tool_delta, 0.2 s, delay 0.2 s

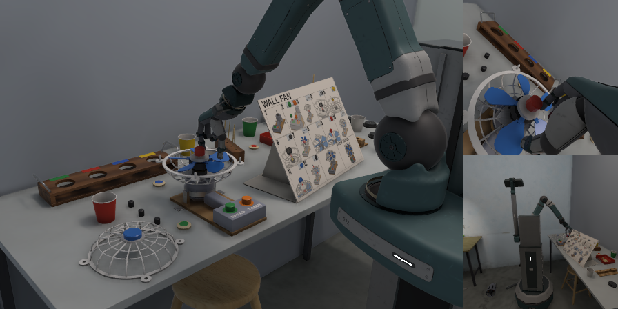R -44 429 1108, 0 100 0, -66 0 75, 34, tips 15 14 124, 15 83 125, 7 44 74. Base. Camera 580, 1 37 93, 100 -2 0

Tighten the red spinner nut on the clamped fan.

R521480501500500495497t500499500i501494500m500500500 B500500500
